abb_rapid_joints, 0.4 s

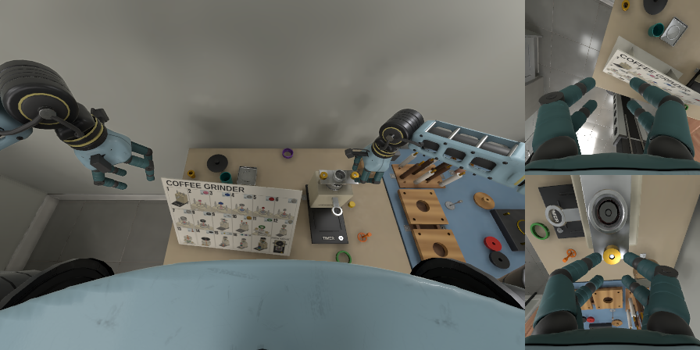R joints 68 69 -92 107 -107 73 -135, 423 -330 959, 0 -5 -100, 100 -7 0, 28, tips 18 -22 131, 19 22 131, -19 21 131, -19 -21 131. L joints 98 88 -95 137 -87 92 -21, 332 297 1125, 0 0 -100, 35 -94 0, 44, tips 19 30 131, 19 -30 131, -19 -31 131, -19 30 131. Torso joints 843. Base. Head 0 62. Camera 118 0 1524, 47 0 -88, 0 -100 0
T_ROB_R: MoveAbsJ [68.0,69.3,-91.5,106.8,-106.7,73.1,-135.1], vmax, fine, tool0;
T_ROB_R: g_MoveTo 27.7;
T_ROB_R: Set_thumb [18.4,-21.6,131.3];
T_ROB_R: Set_index [18.6,22.3,131.5];
T_ROB_R: Set_middle [-18.6,21.3,130.6];
T_ROB_R: Set_ring [-18.6,-21.4,130.8];
T_ROB_L: MoveAbsJ [97.8,87.6,-94.6,136.8,-87.5,91.9,-20.5], vmax, fine, tool0;
T_ROB_L: g_MoveTo 44.5;
T_ROB_L: Set_thumb [18.9,30.4,130.8];
T_ROB_L: Set_index [18.6,-30.3,130.9];
T_ROB_L: Set_middle [-18.6,-30.9,131.0];
T_ROB_L: Set_ring [-18.6,30.3,130.9];
Set_torso [843.3];
Set_base [0.0,0.0,0.0];
Set_head [-0.1,61.9];

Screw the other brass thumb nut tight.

T_ROB_R: MoveAbsJ [67.6,68.4,-92.1,105.3,-107.4,71.4,-153.9], vmax, fine, tool0;
T_ROB_R: g_MoveTo 27.5;
T_ROB_R: Set_thumb [18.4,-21.5,131.3];
T_ROB_R: Set_index [18.6,22.2,131.5];
T_ROB_R: Set_middle [-18.6,20.8,130.7];
T_ROB_R: Set_ring [-18.6,-21.6,130.8];
T_ROB_L: g_MoveTo 44.9;
T_ROB_L: Set_thumb [18.9,30.6,130.8];
T_ROB_L: Set_index [18.6,-30.5,130.9];
T_ROB_L: Set_middle [-18.6,-31.4,131.2];
T_ROB_L: Set_ring [-18.6,31.2,130.9];
Set_base [-0.1,0.0,0.0];
